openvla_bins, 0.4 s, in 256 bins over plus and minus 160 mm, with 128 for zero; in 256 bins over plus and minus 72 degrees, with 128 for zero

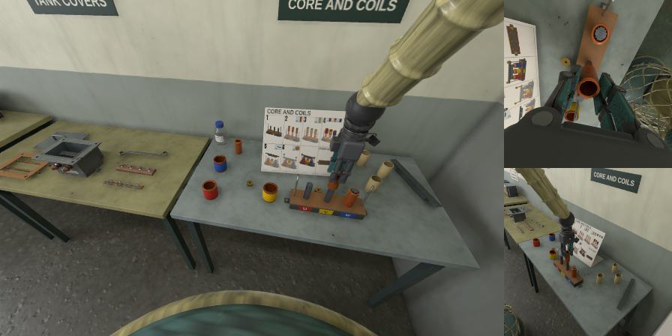R 280 17 652, -1 73 68, -19 67 -72, 33. Base. Camera 640, 0 -73 -68

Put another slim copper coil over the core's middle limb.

128 149 148 128 128 128 62 128 128 128
